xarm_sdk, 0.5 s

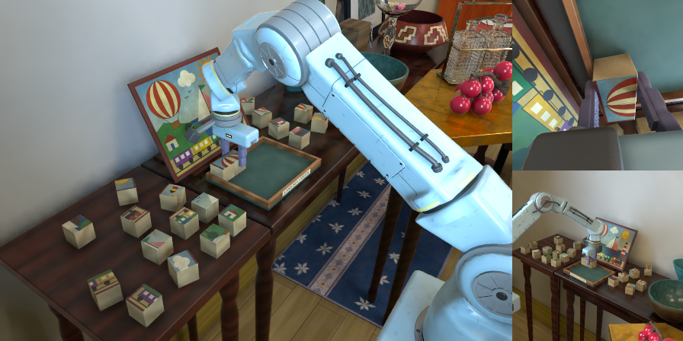R 655 -160 40, -1 0 -100, -100 3 1, 38. Base. Camera 104 513 595, 47 -68 -57, -82 -58 1
arm.set_servo_cartesian([654.8, -160.3, 40.1, 179.3, 0.1, -91.8])
arm.set_gripper_position(452)
base.move(0.0, 0.0, 0.0)

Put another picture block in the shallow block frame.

arm.set_servo_cartesian([654.8, -160.3, 39.1, 179.3, 0.1, -91.8])
arm.set_gripper_position(629)
base.move(-0.2, 0.0, 0.0)
